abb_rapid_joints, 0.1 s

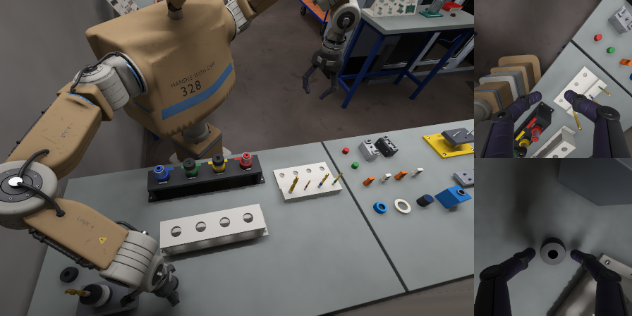R joints 99 61 -124 84 -64 7 -49, 367 -500 26, -1 0 -100, -95 31 1, 53, tips 0 -35 146, 0 34 147. L joints 135 16 -123 89 -74 42 -26, 418 208 291, 0 0 -100, 100 -3 0, 33, tips 0 25 146, 0 -25 147. Torso joints 548. Base. Camera 554 -449 738, -34 49 -81, 81 59 2
T_ROB_R: MoveAbsJ [98.7,61.5,-123.9,83.9,-63.8,6.6,-49.4], vmax, fine, tool0;
T_ROB_R: g_MoveTo 52.6;
T_ROB_R: Set_thumb [0.0,-34.7,146.1];
T_ROB_R: Set_index [0.0,34.4,146.8];
T_ROB_L: MoveAbsJ [135.3,16.4,-122.9,88.7,-73.6,42.4,-25.6], vmax, fine, tool0;
T_ROB_L: g_MoveTo 33.2;
T_ROB_L: Set_thumb [0.0,25.1,145.5];
T_ROB_L: Set_index [0.0,-24.7,146.6];
Set_torso [547.7];
Set_base [0.0,0.0,0.0];

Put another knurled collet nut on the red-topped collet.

T_ROB_R: MoveAbsJ [97.3,61.4,-123.7,83.6,-62.6,6.0,-49.4], vmax, fine, tool0;
T_ROB_R: g_MoveTo 52.7;
T_ROB_R: Set_thumb [0.0,-34.5,146.2];
T_ROB_R: Set_index [0.0,34.7,146.9];
T_ROB_L: MoveAbsJ [135.2,16.5,-122.9,88.8,-73.6,42.3,-25.5], vmax, fine, tool0;
T_ROB_L: g_MoveTo 33.6;
T_ROB_L: Set_thumb [0.0,25.8,145.8];
T_ROB_L: Set_index [0.0,-25.6,146.5];
Set_base [0.0,-0.1,0.0];
